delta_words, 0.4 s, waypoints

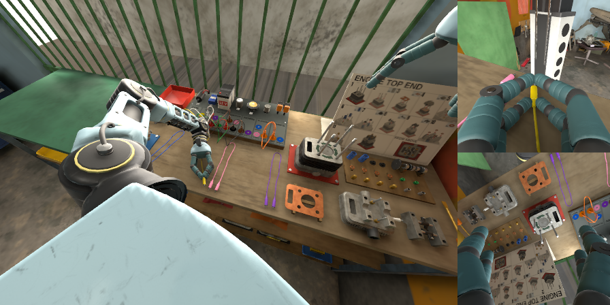R 354 171 272, 0 100 0, -74 0 68, 112, tips 19 -66 131, 19 66 131, -19 66 131, -19 -66 131. L -101 551 292, 15 26 -95, -99 0 -15, 0, tips 19 7 131, 19 -6 131, -19 -9 131, -19 10 131. Base. Head 43 54. Camera 1397, 0 81 59, 100 0 0

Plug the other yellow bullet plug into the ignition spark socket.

R away 1 L up 1 tipaway 0t500498499i500505498m500506498r500495498 B500500500 E498499
